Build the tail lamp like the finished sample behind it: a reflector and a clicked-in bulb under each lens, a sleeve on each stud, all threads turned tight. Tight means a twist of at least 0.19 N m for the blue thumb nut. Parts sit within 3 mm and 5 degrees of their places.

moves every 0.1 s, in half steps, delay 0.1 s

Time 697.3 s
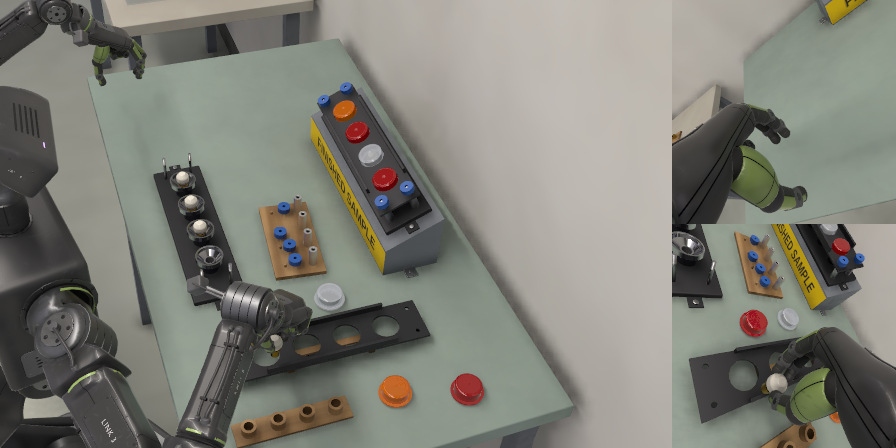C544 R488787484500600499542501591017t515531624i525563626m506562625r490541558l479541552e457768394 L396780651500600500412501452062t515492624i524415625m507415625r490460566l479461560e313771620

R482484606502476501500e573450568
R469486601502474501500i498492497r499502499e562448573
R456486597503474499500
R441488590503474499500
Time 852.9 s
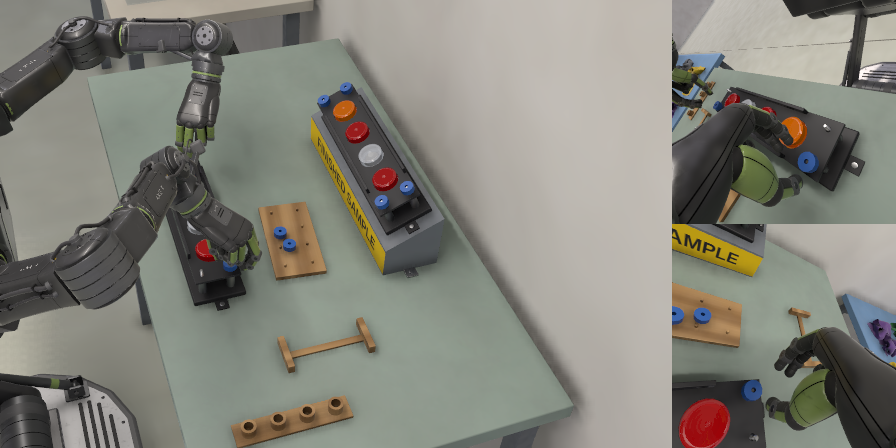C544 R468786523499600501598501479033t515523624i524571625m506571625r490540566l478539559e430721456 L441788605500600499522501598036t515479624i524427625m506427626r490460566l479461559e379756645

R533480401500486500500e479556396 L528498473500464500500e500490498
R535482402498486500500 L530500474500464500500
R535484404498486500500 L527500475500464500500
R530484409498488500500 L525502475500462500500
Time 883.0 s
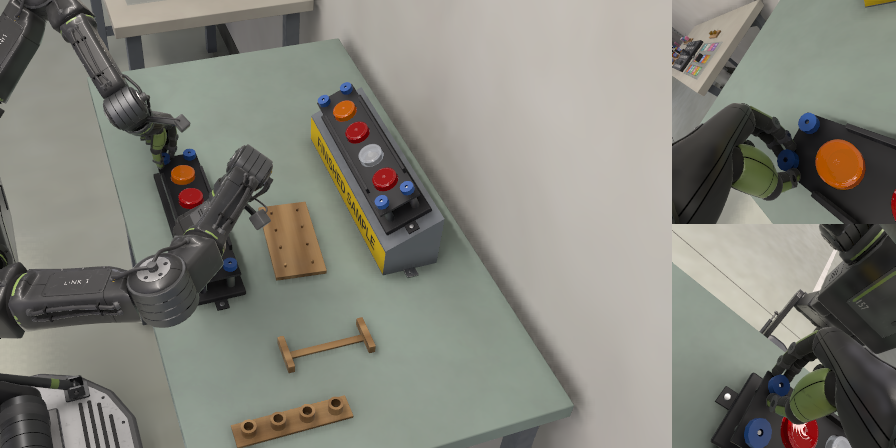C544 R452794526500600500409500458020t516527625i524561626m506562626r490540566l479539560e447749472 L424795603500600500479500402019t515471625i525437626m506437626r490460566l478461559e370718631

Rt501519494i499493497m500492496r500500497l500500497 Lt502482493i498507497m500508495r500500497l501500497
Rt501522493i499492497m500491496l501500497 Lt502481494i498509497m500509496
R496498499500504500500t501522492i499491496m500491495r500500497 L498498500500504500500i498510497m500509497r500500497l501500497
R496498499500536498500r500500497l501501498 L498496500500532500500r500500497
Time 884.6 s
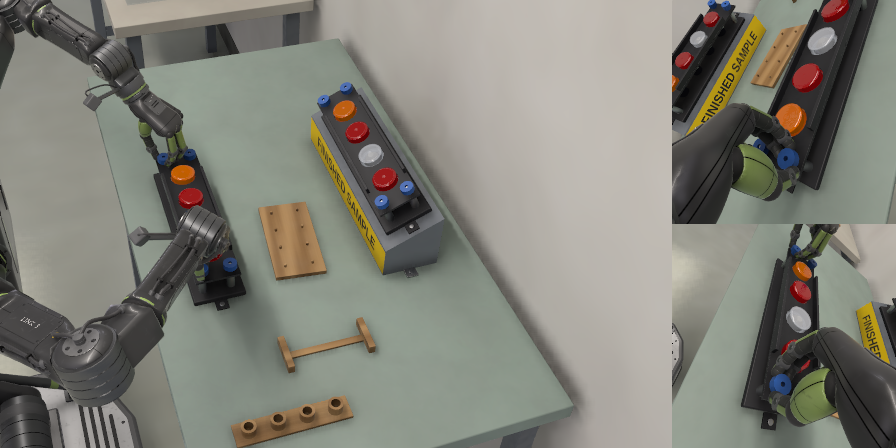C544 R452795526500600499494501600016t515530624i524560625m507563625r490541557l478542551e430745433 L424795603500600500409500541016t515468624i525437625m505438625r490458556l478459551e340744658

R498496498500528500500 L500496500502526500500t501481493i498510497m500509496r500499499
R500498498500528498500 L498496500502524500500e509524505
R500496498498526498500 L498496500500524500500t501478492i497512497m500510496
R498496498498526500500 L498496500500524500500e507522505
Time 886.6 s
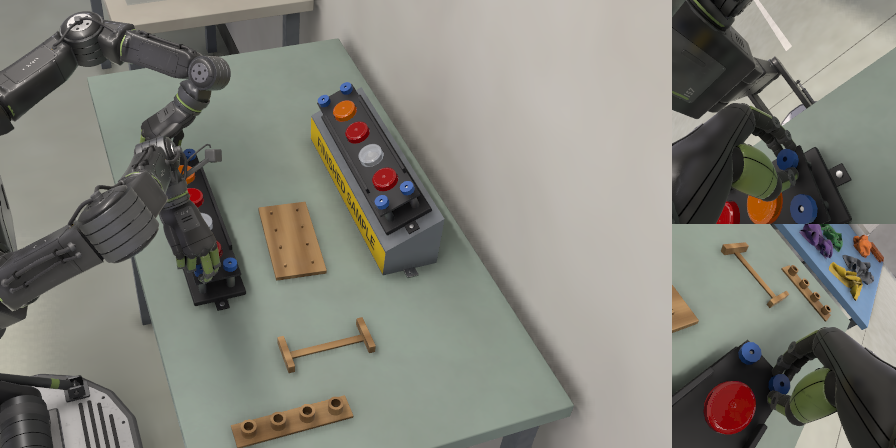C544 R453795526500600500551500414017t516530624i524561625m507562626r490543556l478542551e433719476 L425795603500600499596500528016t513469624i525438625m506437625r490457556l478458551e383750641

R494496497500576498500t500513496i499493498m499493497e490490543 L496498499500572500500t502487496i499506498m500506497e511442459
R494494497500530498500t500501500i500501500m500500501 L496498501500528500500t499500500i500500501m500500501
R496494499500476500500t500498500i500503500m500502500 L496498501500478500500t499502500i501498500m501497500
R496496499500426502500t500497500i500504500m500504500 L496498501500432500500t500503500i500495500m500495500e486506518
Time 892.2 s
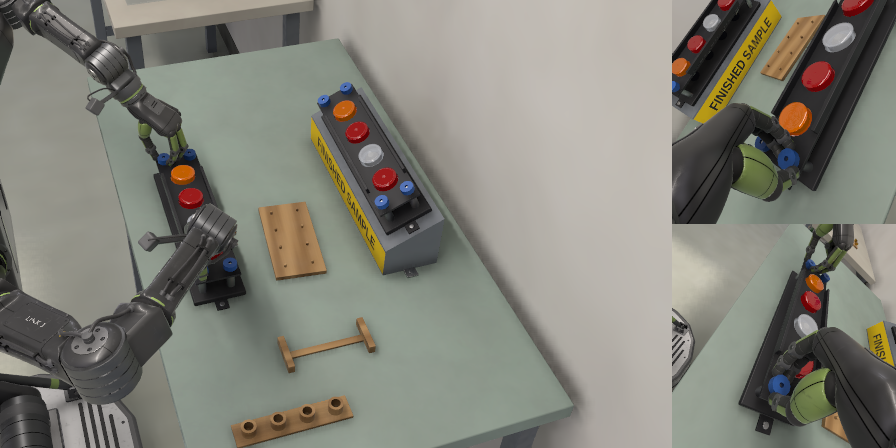C544 R452794526500600500490500600016t514530624i524561625m506561625r490543556l478542551e430745433 L424795603500600500407500538016t516468624i524437625m506437625r490457556l478458551e340744658

R498498498500582498500m500486493e464456481 L498496502502574500500e522566515
R498498498500580498500i498488495 L498498502500574500500t501475490
R498498498500578500500 L498498500500572498500
R496498498498578500500e496468516 L498498500502572498500
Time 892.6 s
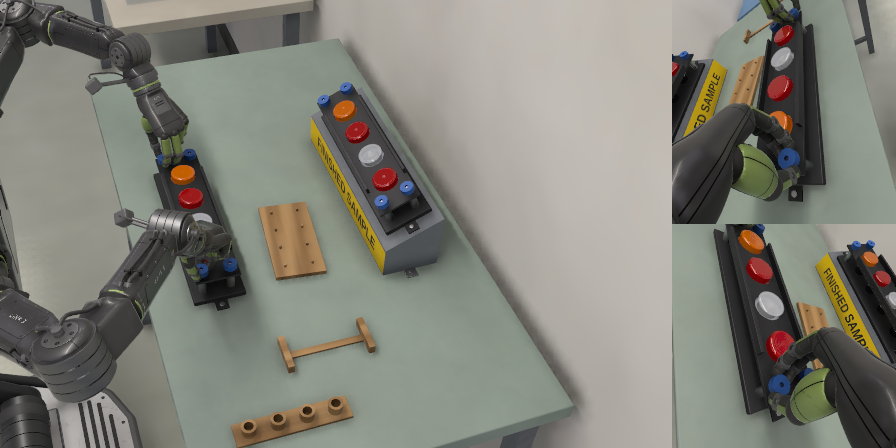C544 R452794526500600500541500591016t514530624i524561625m506561625r490543556l478542551e425739431 L424795603499600499436500576016t516468623i524436625m506437625r490457556l478458551e344753660

R496498498498582498500e515486526 L498498500502574500500
R498496498498586498500e531498538 L498498500502578500500
R498496500498592500500 L496498499502584500500
R498496500498598500500t504525490i497486495m499484492 L496498499502590500500t500476491
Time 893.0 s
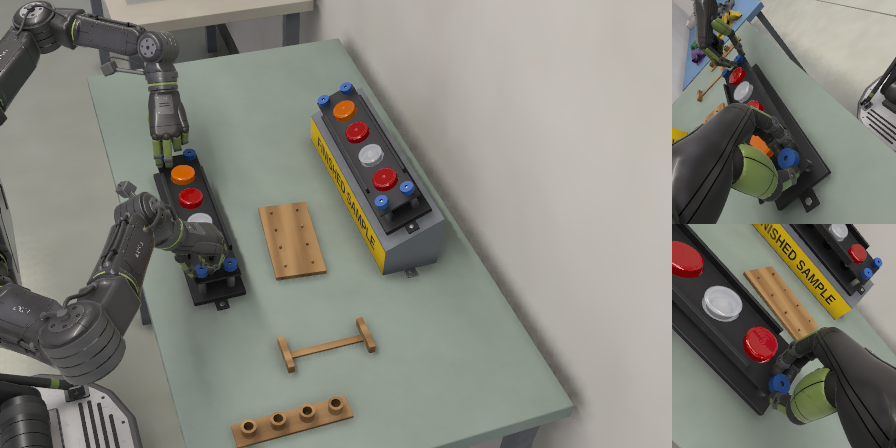C544 R452795526499600500586500550016t514531624i524562625m506562626r490543556l478542551e427735435 L424795603500600500487500599016t516468623i524436625m506437625r490457556l478458551e355755658

R498496500498602498500 L496498499500594500500
R498496500498606498500e516446613 L496498499500596500500e578496460
R496496499498590498500 L496498499502582500500
R496494499498562498500 L496498499502556500500
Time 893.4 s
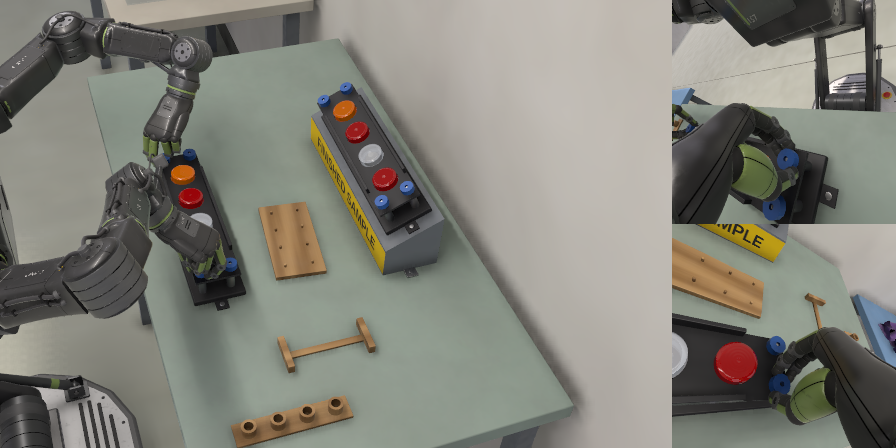C544 R452795526500600501598500478016t515531624i524561625m505562625r490543556l478542551e432725455 L425795603500600499553500585016t514468624i524437625m506437625r490457556l478458551e371756651

R496494499498542500500 L496498499500538500500e527494481
R496496499498536500500 L496498499500532500500t504475491
R496496499498536500500e499486538 L496498499502530500500
R496494499498534500500e493482537 L496498499502530500500
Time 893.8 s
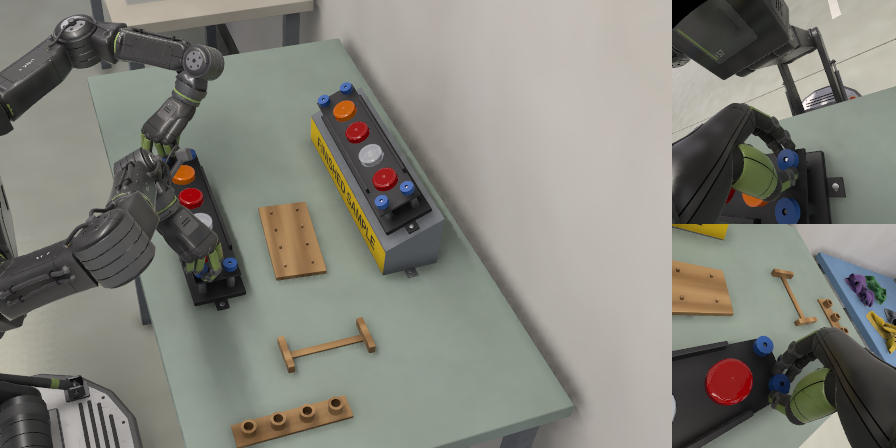C544 R452795526501600501583500445016t515531624i524562625m505562625r490543556l478542551e433721468 L425795603500600500577500563016t514469624i523437625m506437625r490457556l478458551e379755645

R496496499498550500500 L496498499500546500500e523482477
R496496499500578500500 L496498499500572498500e527450463
R496496499500596500500 L496498499502590498500e527424449
R496496498500604500500e500500561 L496498499502594500500e521418444
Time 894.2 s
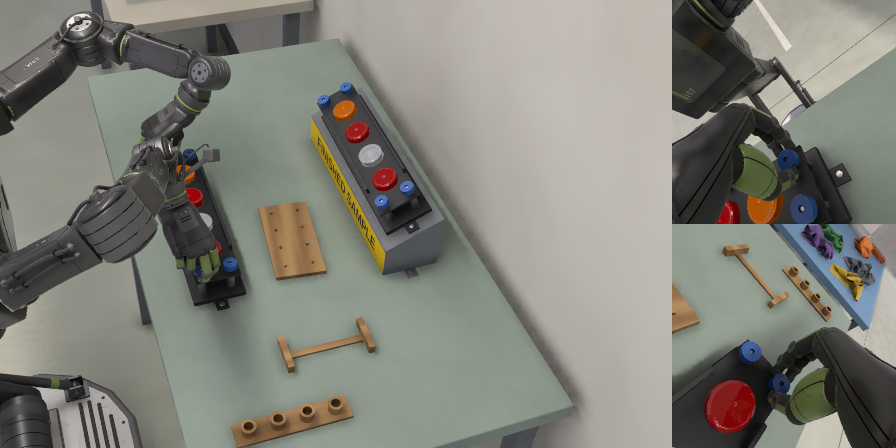C544 R453795526501600501552500415016t516531624i524562625m505562625r490543556l478542551e432719476 L425795603500600499596500528016t514469624i523437625m506437625r490457556l478458551e383750641

R496496499500578500500t501513496i498493498m500492497e490488547 L496498501500570502500t502487496i499506498m500506498e514442457
R496494499500530500500t499501500i500501500m500501500 L496498501500528500500t499500500i500500501m500500501
R496494499500476500500t499499500i500502500m500503500 L496498501500478498500t500502500i500498500m500498500
R496496499500426502500t499497500i500504500m500504500 L496500501500432500500t500503500i500496500m500496500e486506518
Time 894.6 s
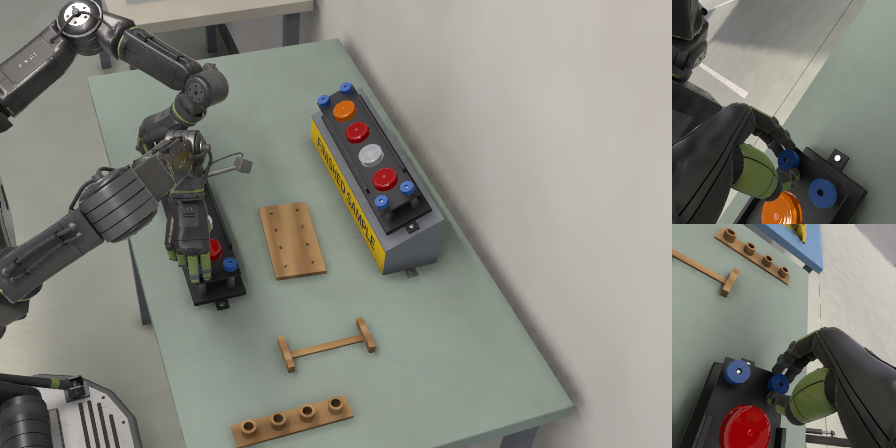C544 R452795526501600500519500402020t516529625i524564626m505563625r490543556l478542551e431718484 L424795603500600500600500496020t514471624i524436625m506436625r490457556l478458551e385738633

R498496502498398500500t499493500i500507500m500508500r500499502l500499501 L496500501500406500500t501506500i500492500m500493500r500501502l500501501
R498498500500390500500i500507500m501508500r500496503l501497503e490494434 L498498500500398500500t502506500i500494500m500494500r500501504l500501504e461502537
R498498500500388500500t500496500i500504500m501505500r500499505l501498505 L498498498500398500500i500497500l500501503
R498498498500390500500t500499500m501501500r500499504 L500498498500398500500t501501500r500501506l501501505e439516553
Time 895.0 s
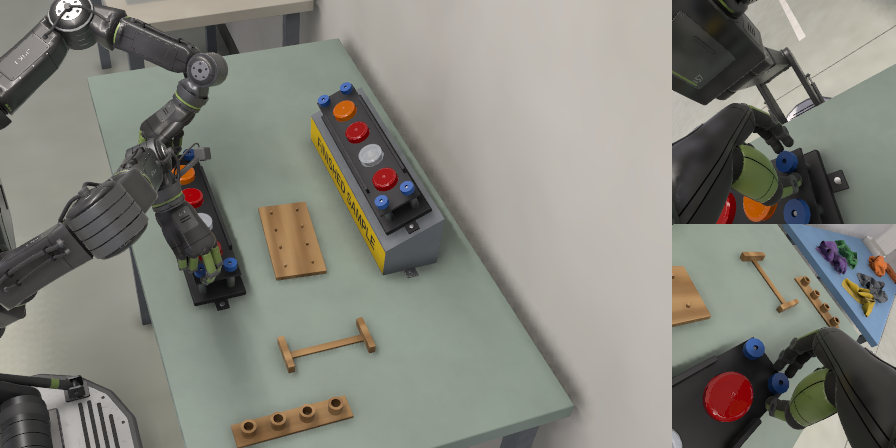C544 R452795526500600500577500437033t515523625i524571626m506571625r490540558l478539553e430716475 L424795604500600500583500556033t515477624i524430625m506430625r490458559l478460554e380739638

R498498498500390500500r500501505l500500502 L500498500500398500500l500500503e432532560
R500498498500390500500l500500503 L498498500498398500500t500499500r500501505l500500503
R500498498500394500500r500500502e486558387 L498496500500402498500r500500502e419520548
R498498498498400500500r500500502 L498496498500408498500r500500502
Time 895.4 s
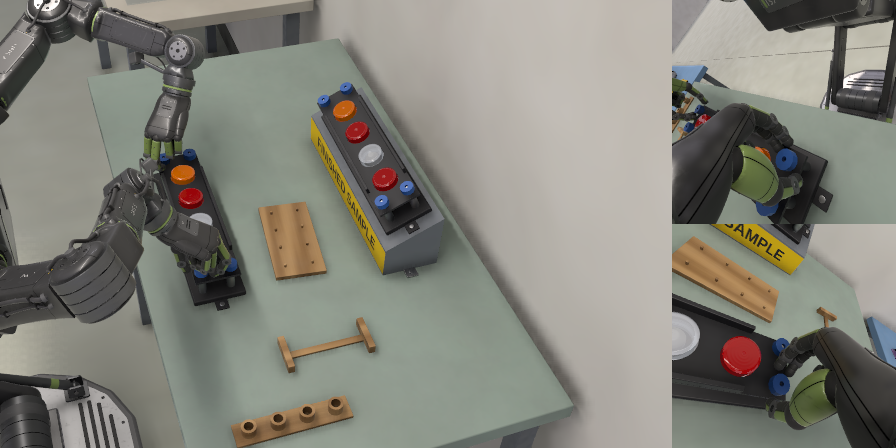C544 R452794526500600500599500514034t515522624i524571626m506571625r490541564l478539557e429723451 L424795604499600500521500598033t515478624i524429625m506429625r490460565l478460558e366743650

R498498498500404500500l501500502 L498496498498412498500l501500501
R500500498500410500500i499500500r500499501 L498496500498418500500e433490516
R500500498500416500500r500499501 L500498500500424500500
R500498498500418500500e504556470 L500498498500426500500l500501501
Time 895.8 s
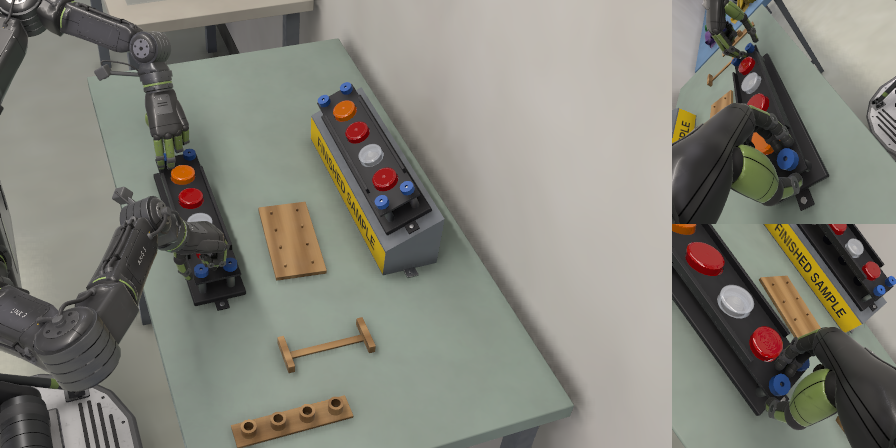C544 R452794526500600500567500574034t515522624i524571626m506571625r490541565l479539560e426736433 L424795603500600500459500591033t515477624i524429625m506429625r490460566l479460559e350744656

R498500498500418500500e516566484 L498498498498426500500
R500500498500418500500e526568499 L498498498498426500500
R500500500500418500500e532562514 L498498498500428500500
R498500500500420500500e535550527 L498498498500430500500
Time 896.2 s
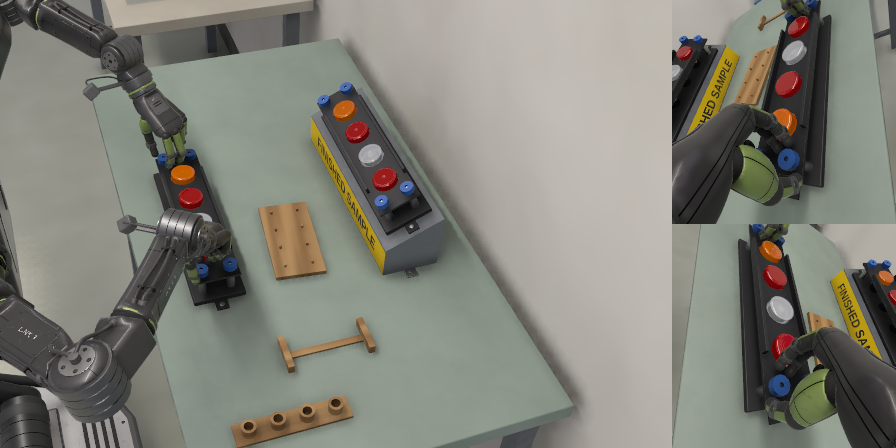C544 R452794526500600500512500599034t515522624i523571626m506571625r490540566l479539560e429749430 L424795603500600500417500556033t515477624i524429625m506429625r490460566l478461560e341738656

R498500500500422500500 L498498498500430502500e499454476
R498498500500422500500 L498496498500428502500e514478486
R498498500498420500500 L500498500500424500500e531500496
R498498500498414500500 L500498502500420498500e545506498
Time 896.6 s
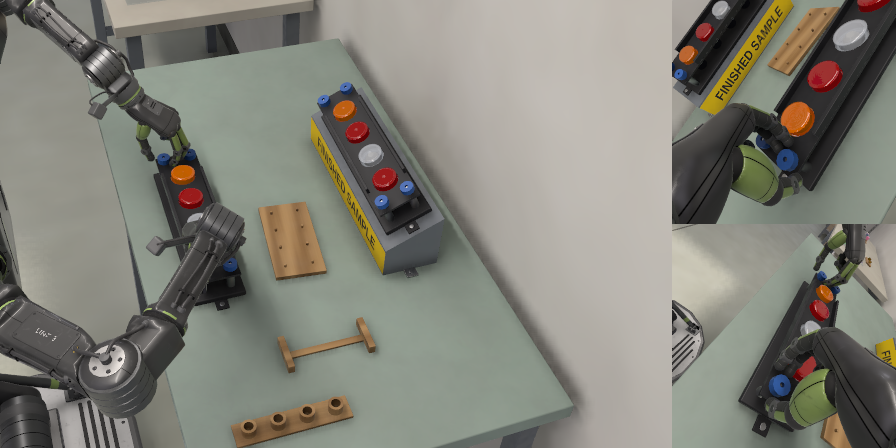C544 R452794526500600500455500589034t515522624i523571626m506571625r490540566l479539560e436757437 L424795603499600500400499506033t515477624i524429625m506429625r490460566l478461560e340729651

R498500502500402500500 L500498502498410500500e563490482
R498500502500394500500e537498587 L500500500498402500500
R500498500500390500500e532490595 L500498498500400500500
R498498498498390500500 L500498498500398502500
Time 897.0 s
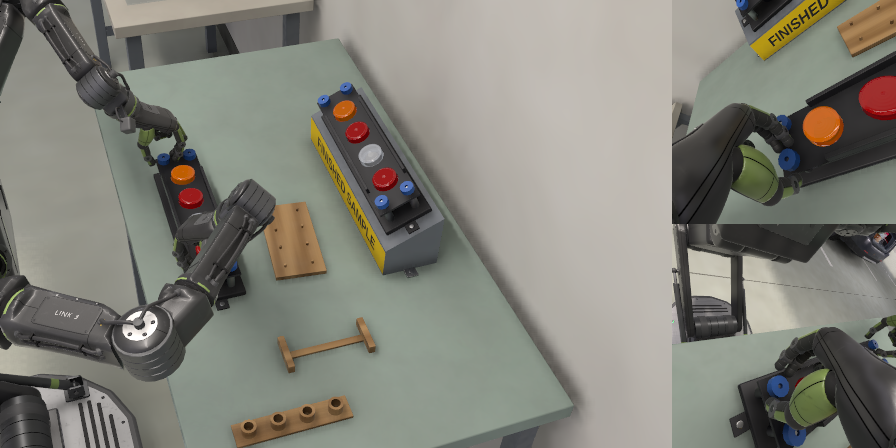C544 R452794526500600500407500536034t515522624i523571626m506571625r490540566l479539560e444757453 L424795604500600500418500442033t515477624i524429625m506429625r490460566l478461560e353726647

R496498498498390500500e513478582 L498498498500398502500
R498498500498400500500t500509500i500491500m500492500e501452569 L496498498500408500500t500492500i500507500m500508500
R498496500498438498500t500512500i500488500m500488500e495452542 L496498499500442500500t500488500i500511500m500511500
R498496500500474498500t500505500i500496500m500497500 L498498500500474500500t500494500i500506500m500506500
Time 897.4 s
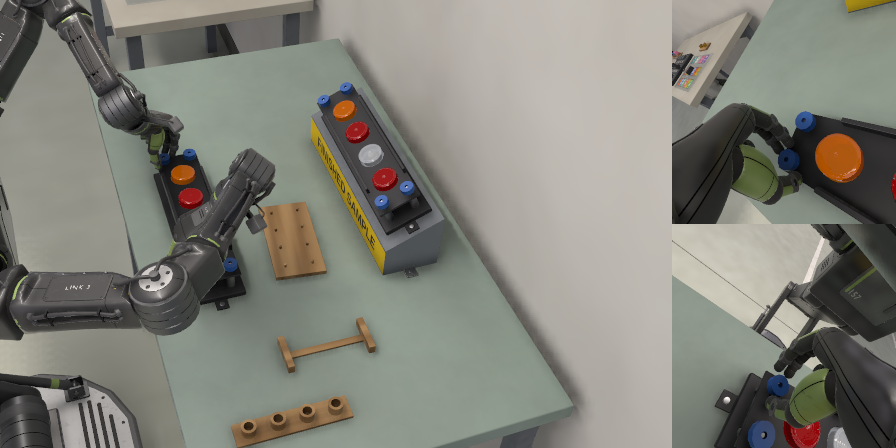C544 R452794526500600500407500462025t515527625i524566626m506566625r490540566l479539560e447752470 L424795603500600500474500403025t515473624i524433625m506434625r490460566l478461560e369718632

R496498499500492500500t500508497i500499498m500500498r500500499l500500499e497488506 Lt501493498i499502499m500502498r500500499l500500499
Rt501519493i499495497m499496496r500500497l500500497 Lt502482493i499506497m500507496r500500497l501500497
R498498500500500500500t502528489i498490496m499490495 Lt503473489i498511496m499512494
R496498499t502526490r500500497l501500497 Lt503475490r500500497l501499497
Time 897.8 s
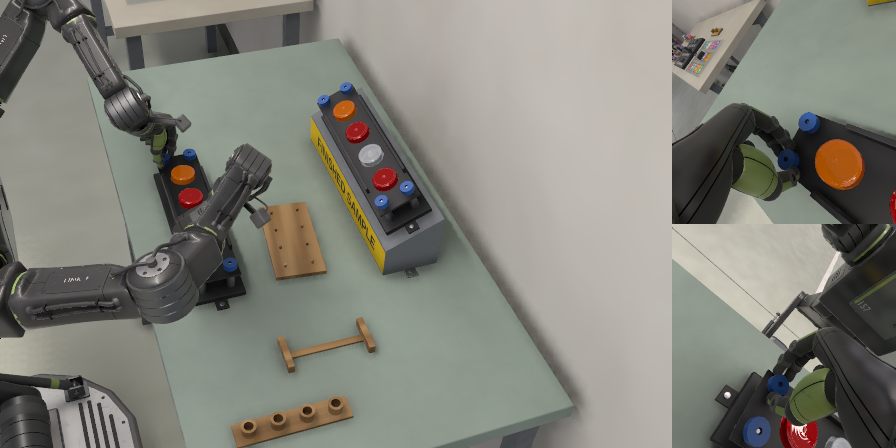C544 R453795526500600500410500456018t516530624i523562624m506563623r490540563l479539557e447748473 L424795603500600500480500402017t515468624i524437625m506436624r490460564l479461557e371718630

R494498499500512500500t502526491i499489497m500490497r500500497 L498496502500512500500t503475490i498512496m499513495r500500497
R494498499500552498500r500500497l501501498 L498496502500548500500m500513495r500500497l500500498
R494498499500588498500t502526490r500500497l500500498e491502442 L498496502500580498500r500500497l500500498e445516553
R496498499500604498500l500500498 L498496502500594498500r500500497l500500498
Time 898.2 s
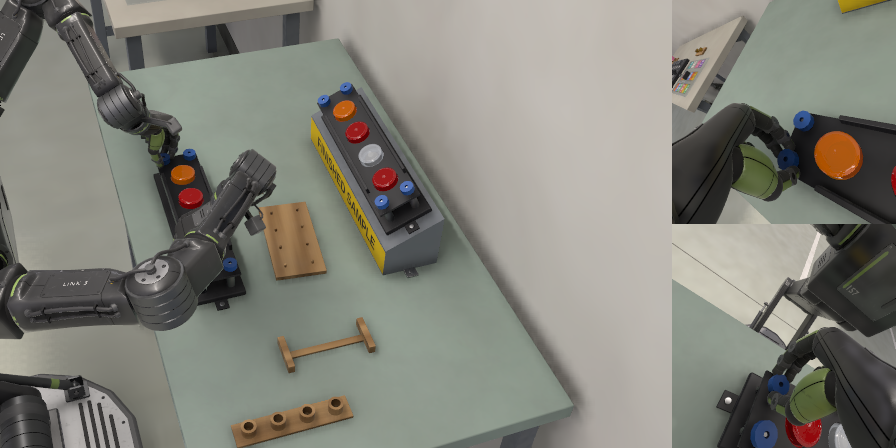C544 R453794526501600500402501480017t515530624i524561624m506562624r490540560l479540555e446748470 L424795603499600500458500409016t516468624i523437625m505437624r490460561l479460555e368719633

R496498499500606500500r500501497l500500498e479500417 L498496500500596498500
R496498499502606500500 L498496500500594498500t501475490r500499497l500499498
R496498499502606500500e463496411 L498496500500594498500e424556559
R496498499500606500500t504527490r499501499l500501499 L498496500500594500500
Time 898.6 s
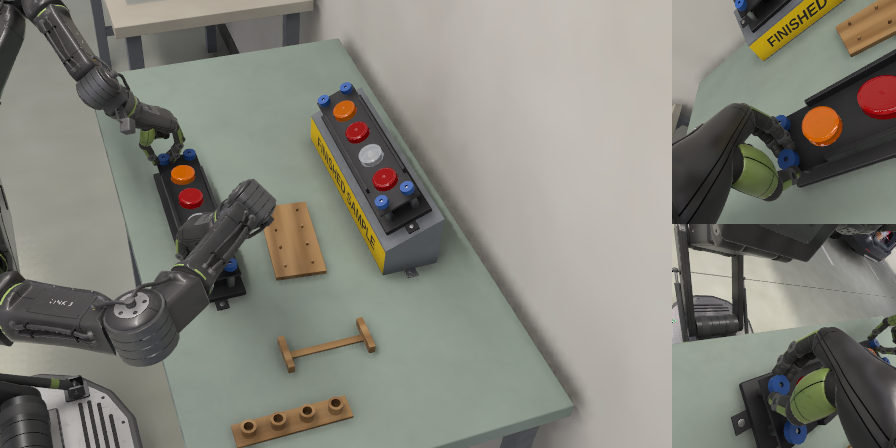C544 R452794526501600499416501554017t515530624i524561624m506562624r490541557l479540553e442748453 L424795603499600500409499459016t516468624i523437625m506437625r490459558l479460552e353727647

R496498499500602498500 L498496502500590500500m500512495r499499499l500499499
R498498500502596498500e456488434 L498496502500586498500
R498498500502592500500r500501499l500501499 L498496500500582498500e481552524
R496498499502588500500 L500496500500578498500t500475490r500498499e499558520
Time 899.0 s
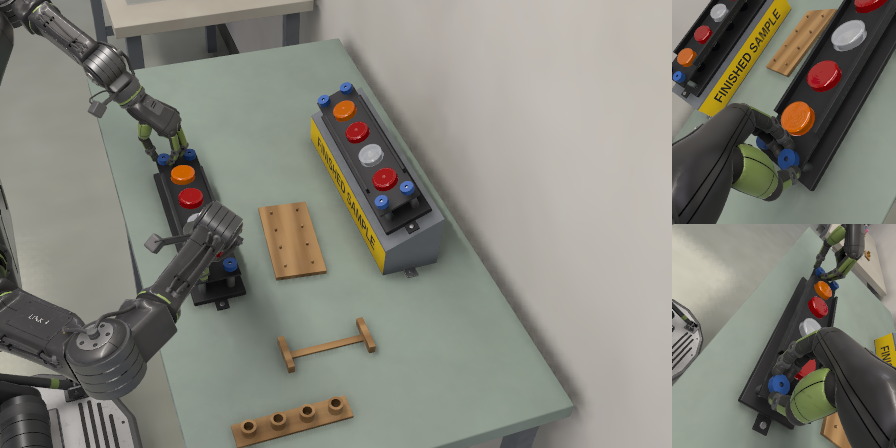C544 R452794526500600499473501596017t515530624i524561624m506563624r490541557l478541552e433746437 L424795603499600500403499524016t516468624i523437625m506437625r490458556l478458551e341739656

R496498499502584498500e461468471 L500496502500576498500e514566518
R498498500502582498500 L500496502502574498500e527560512
R498496500500580500500 L498496502502572500500
R496496499500580500500t505525490m499489495r500501500 L498498500500572500500
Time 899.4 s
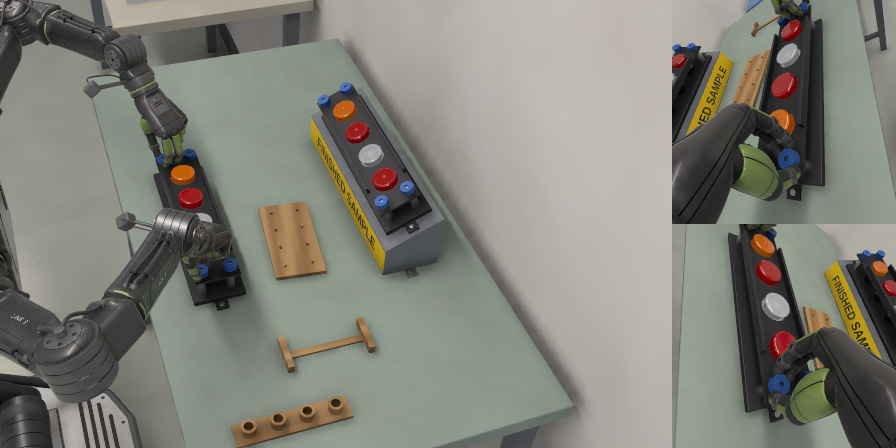C544 R452794526500600499540501591017t515531624i524561625m506563624r490542556l478541551e424737431 L424795603500600500435500576016t517468624i523437625m506437625r490457556l478458551e345754660

R496498499500580498500e502476518 L498498500500574500500t498476491
R498496500500584498500 L498498500502578500500
R498496500502584498500 L498498500502576500500
R498496502502566498500t505521493m500490496 L496498499502562500500
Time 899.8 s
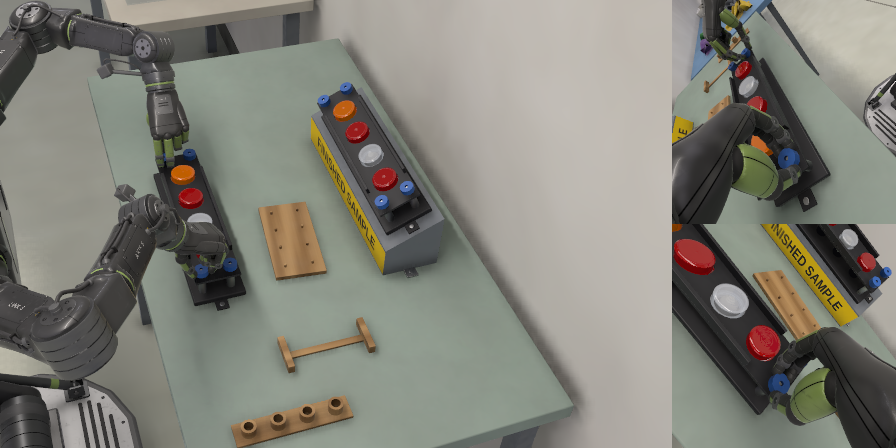C544 R452795526500600499581501558016t514531624i524562625m505563624r490543556l478541551e425732435 L424795603500600500478500598016t518468624i523436625m506437625r490457556l478458551e353756658

R498496500500546498500t506517494i497492497m500491496 L496498499502544502500
R498496500500538500500t507520493i497491497m500490496 L496498499502536502500t495477491
R498496500500536500500t508523491i497489496m500489495 L496498499502534500500e528494487
R498498500500496500500t508524491m500488495 L498498500500498500500
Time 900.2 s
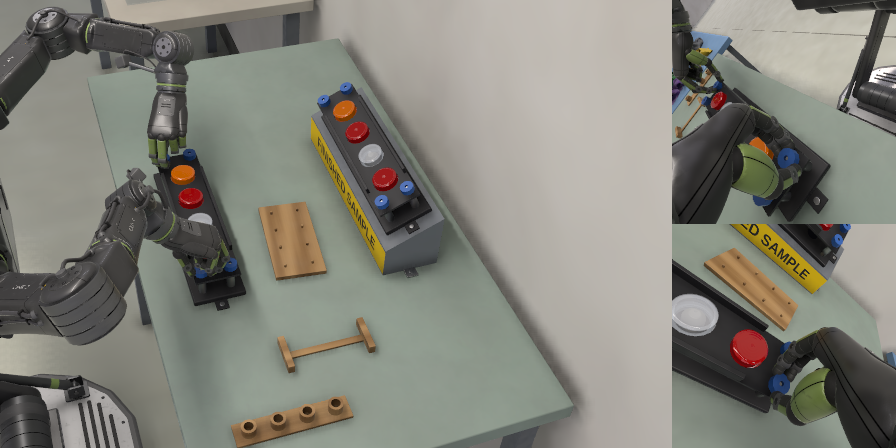C544 R452795526500600500597500523016t513531624i524562625m505563624r490543556l478541551e427725446 L425795603500600500513500599016t518467624i523436625m505437625r490457556l478458551e363757655

hold
Lt494477491
R498498500 L498498500
hold
R498498500500502500500
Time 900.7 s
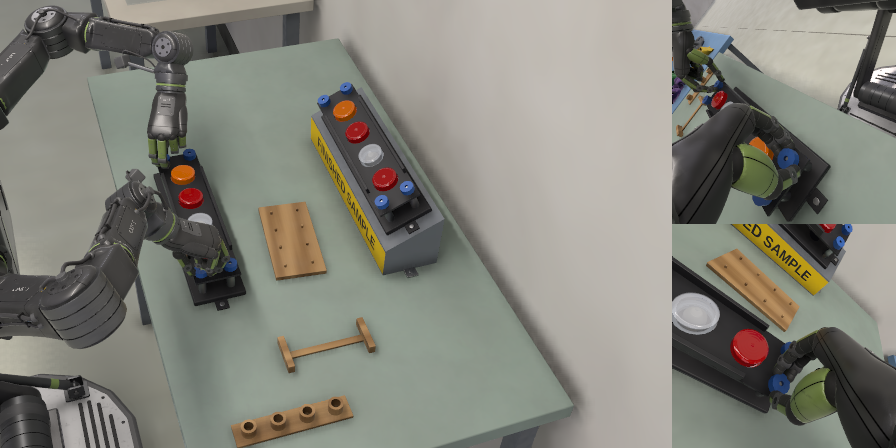C544 R452795526500600500595500531016t514531624i524562625m505563624r490543556l478541551e427726444 L424795603500600499506501600016t517468624i523436625m505437625r490457556l478458551e361756656

R498498500500520500500 L498498500500518500500
R498498500500540500500e504470545 L498498500500540500500t494477490
R498498500500550500500 L498498500500552500500
R496496499500552500500t509524491i498488496 L498498500500552498500
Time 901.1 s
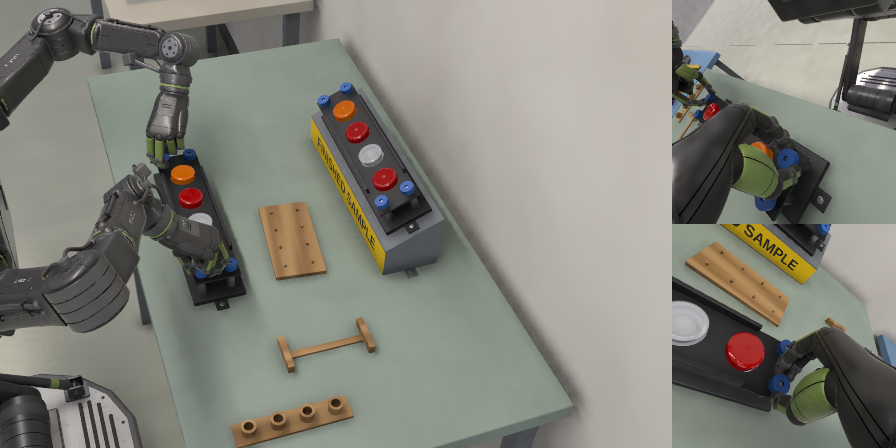C544 R452795526500600500599500513016t513531624i524562625m505563624r490543556l478541551e427724448 L424795603500600499524501597016t517467624i523436625m505437625r490457556l478458551e365757654

R496496498500536500500 L498498500500536500500
R498498498500516500500 L496498499502516500500t492478491
hold
Rt511524490i497488495m500487494
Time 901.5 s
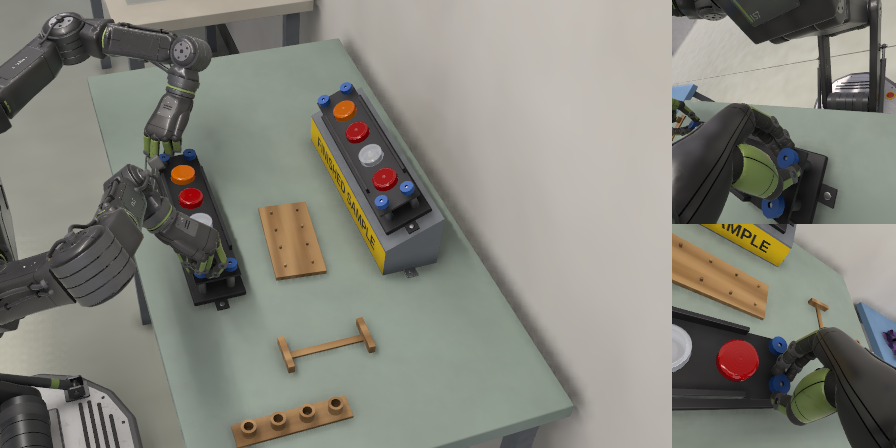C544 R452795526501600500600499492016t512532624i524561625m505563624r490543556l478541551e428720456 L425795603500600499544500590016t518467624i523436625m505437625r490457556l478458551e371757651

hold
R496496498500508500500 Lt490478491
R496496498500518500500t512524490
R498498498500524500500
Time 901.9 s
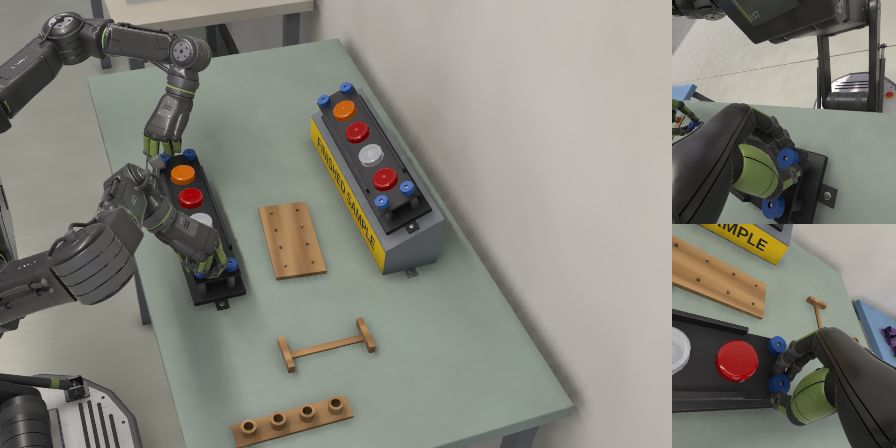C544 R452795526501600500599499488016t513532623i524561624m506563624r490543556l478541551e428719457 L425795603500600500544500590016t518467624i523436625m505437625r490457556l478458551e371757651

R498496498500524500500
R496496498500516500500
Rt513524491
Lt489477490i499513496
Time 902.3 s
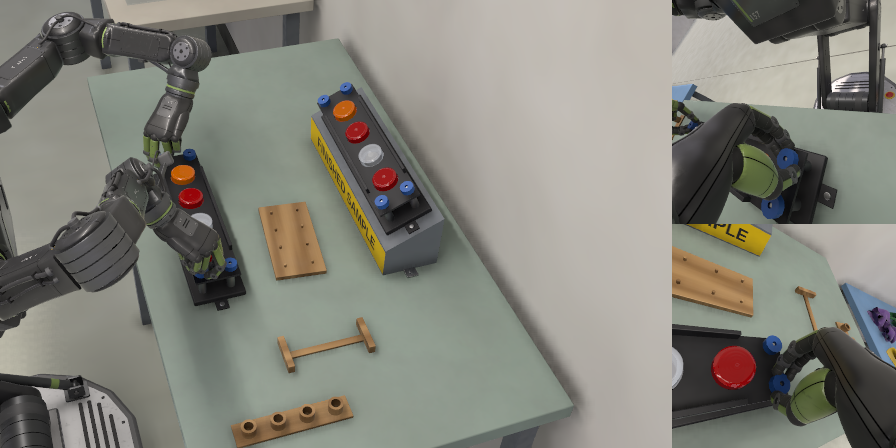C544 R452795526501600500597499475016t513532623i524561624m506564624r490543556l478541551e429718461 L425795603500600499544500590016t517467624i523436625m505437625r490457556l478458551e370757651

hold
R498498500500500500500
hold
L498498498
hold
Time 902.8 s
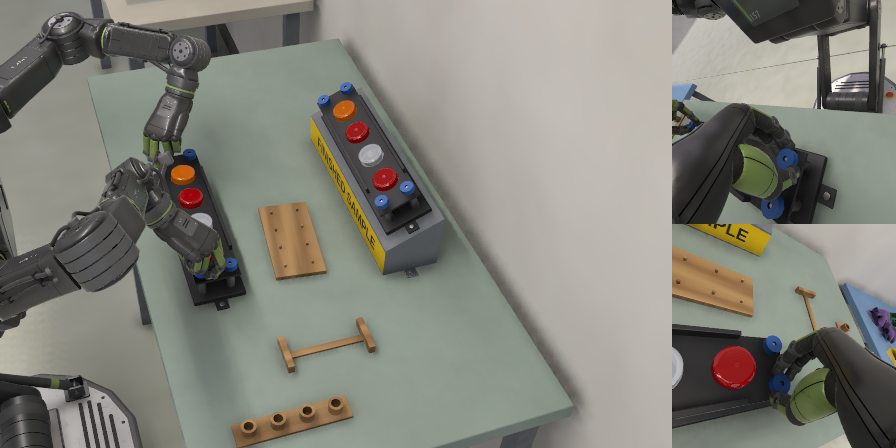C544 R452795526501600500597499476016t514532623i524561624m506564624r490543556l478541551e429718461 L424795603500600500543500590016t516468624i524437625m505437625r490457556l478458551e370757651

Rt512523491 Lt493478491i499511496
R498498498500500500500t506511497i498494498m500494497 L498498498500500500500t495489497i499506499m501506498
R496498498500496500500t500499500i500501500m500501500 L498498498500496500500t500501500i500499500m500499500
Rt500498500i500503500m500502500 L498498500500494500500t499502500i500497500m500498500
Rt500496500i500504500m500504500 L498498500t499504500i500496500m500496500
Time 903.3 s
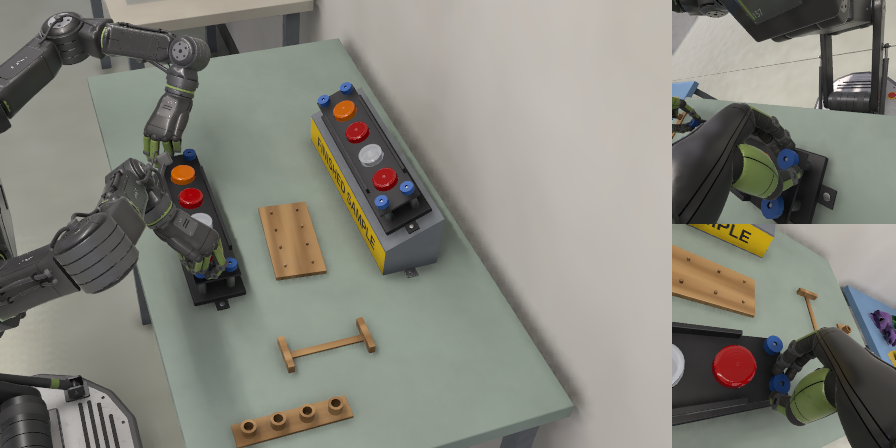C544 R452795526501600500597499478019t514530624i525563625m506565624r490543556l478541551e429718460 L424795603500600500541500591019t518469624i524435625m505435625r490457556l478458551e370757651

R498498498500500500500t501492500i500507500m500506500r500499502l500499501 Lt498507500i500494500m500494500r500502502l500501502
Ri499507501m500506501r500497504l500499503 Lt499507500i500496500m501494500r500501504l501503503
Rt501496501m501502501r500498506l501497504 Lt499504500m501497500r500502507l501502505
R498496498i499501501r500499503l501499505 Ll500501503
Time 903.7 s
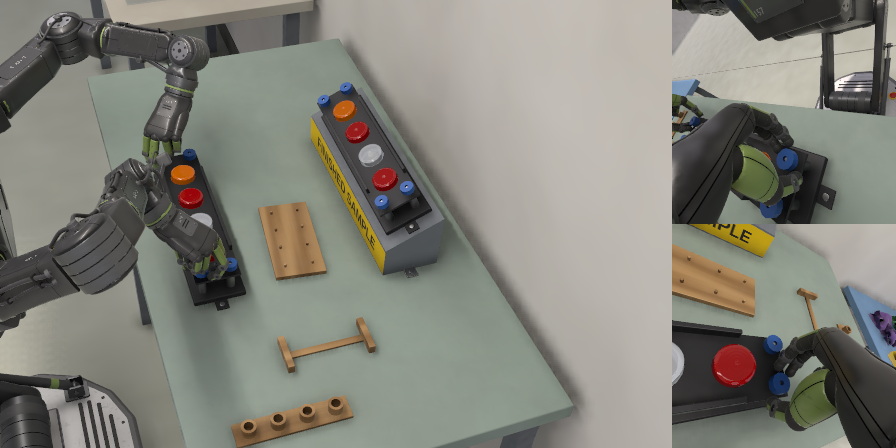C544 R452795526501600500598499478034t515523624i524571625m506572625r490541559l478540553e429718460 L424795603500600500541500591032t516476624i524430625m506429625r490458559l478461554e370757652

Rr500500502 L498496498r500500503l500500502
R498494500i500499500r500500502l500501503 L498494498r500500502l500500502
R498492500l500500502 L498492500r500501503
R498484498r500500502l500500502 L498484500l501500502
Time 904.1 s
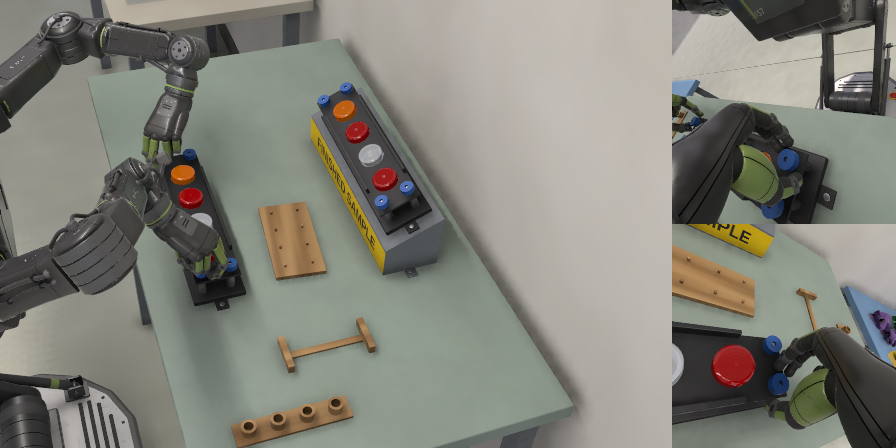C544 R452794526501600500597499478034t515522625i524571626m507571625r490540563l478540558e429718460 L424794603500600500541500591033t515477624i524430625m506429625r490459564l478461557e370757652

R501472496r500500502 L498474500
R508454483500494500500r500500502 L497460508500496500500l500500502
R521438464500486502500 L493448519500488500500l500500501
R531434446500476502500r500500501 L490448531500480500500
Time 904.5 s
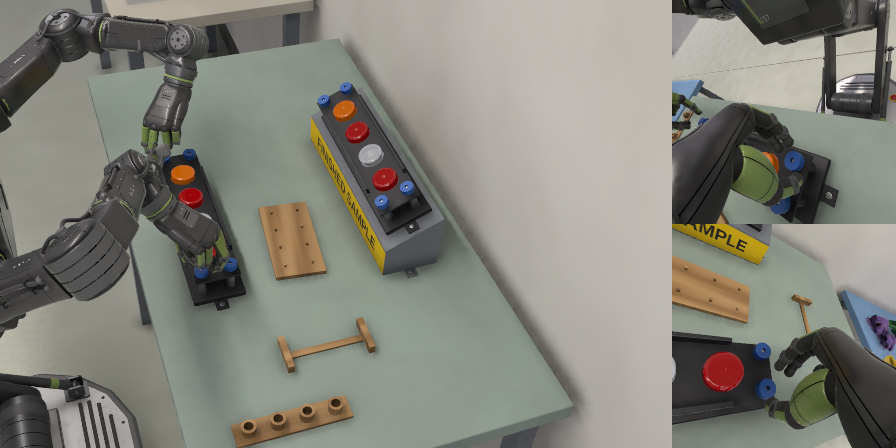C544 R454785522500600500598500483033t515522625i524570626m507571625r490540565l478539559e425718452 L424787606500600499537501593033t515477624i524430625m506429625r490460566l478461559e369754652

R539438430500470500500 L489456541500472500500e464480513
R544446429500470500500e480558407 L490462547500468500500
R541452433498470500500e484560423 L489464551502466500500
R533462446498476500500 L489466551502466500500
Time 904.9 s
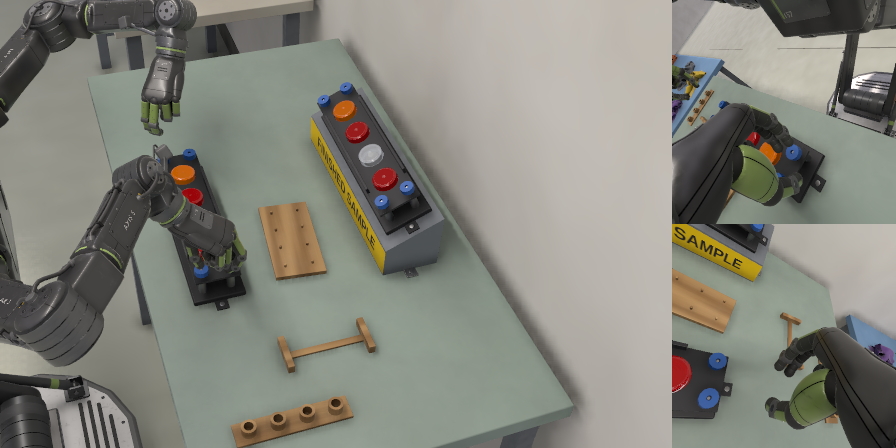C544 R462774510500600500600500502033t515522625i524570626m507571625r490540566l478539559e421726436 L422779614500600499518501598033t515477624i524430625m506429625r490460566l479461559e362752654

R523470463500484500500 L487466551500466500500
R511482479500490500500 L486466549500470500500
L486470543500474500500
L492476531500478500500
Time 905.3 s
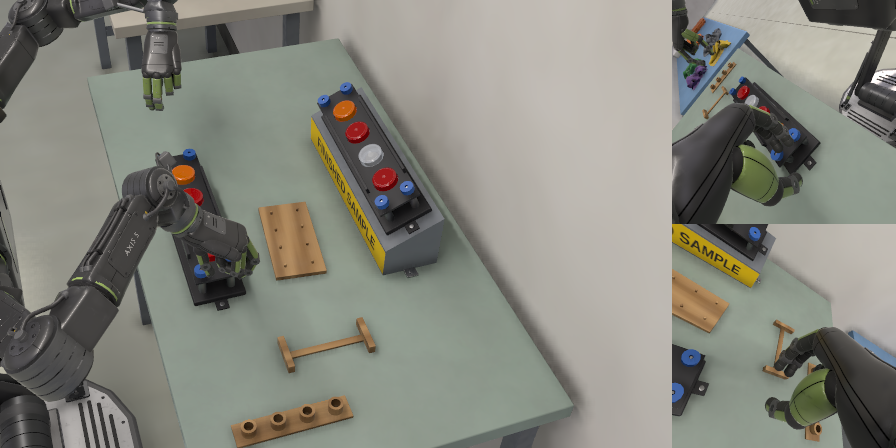C544 R467769502499600500599500513033t515522625i524570626m507571625r490540566l478539559e418733427 L420772625500600500494500600033t515477624i524430625m506429625r490460566l479461559e354750657

L495484522502486500500
R498498500 L497492510502492500500
L498496502
L498496500500500498500
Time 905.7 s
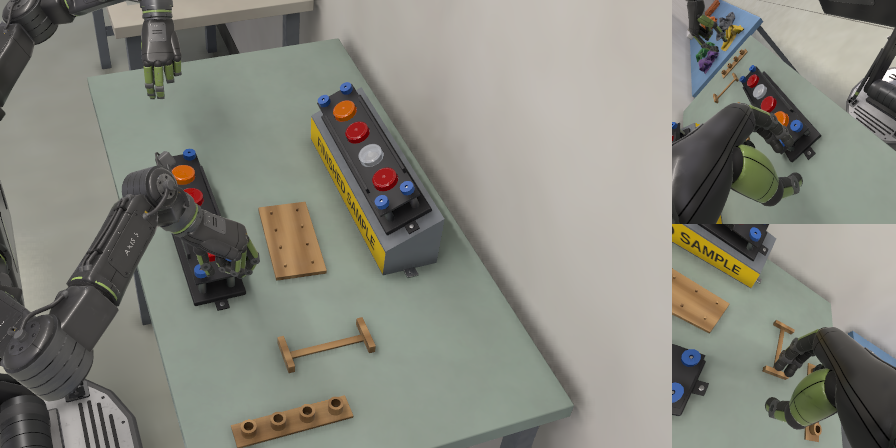C544 R467769503500600500599500513033t515522625i524570626m507571625r490540566l478539559e418733427 L419769629500600500484500599033t515477624i524430625m506429625r490460566l479461559e351750658

hold
hold
hold
hold
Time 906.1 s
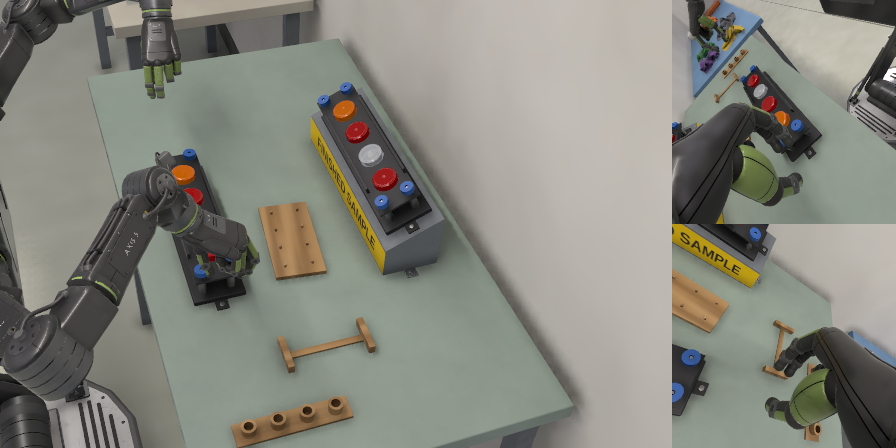C544 R467769503500600500599500513033t515522625i524570626m507571625r490540566l478539559e418733427 L419769629500600500484500599033t515477624i524430625m506429625r490460566l479461559e351750658

hold
hold
hold
hold
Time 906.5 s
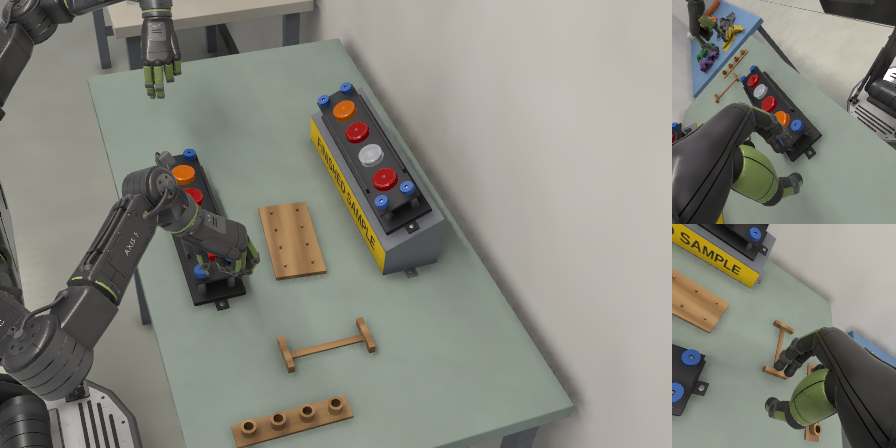C544 R467769503500600500599500513033t515522625i524570626m507571625r490540566l478539559e418733427 L419769629500600500484500599033t515477624i524430625m506429625r490460566l479461559e351750658

hold
hold
hold
hold
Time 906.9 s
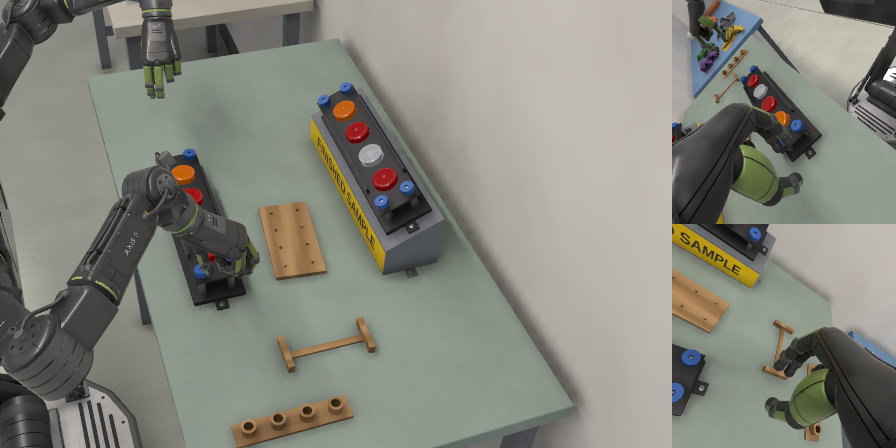C544 R467769503500600500599500513033t515522625i524570626m507571625r490540566l478539559e418733427 L419769629500600500484500599033t515477624i524430625m506429625r490460566l479461559e351750658

done
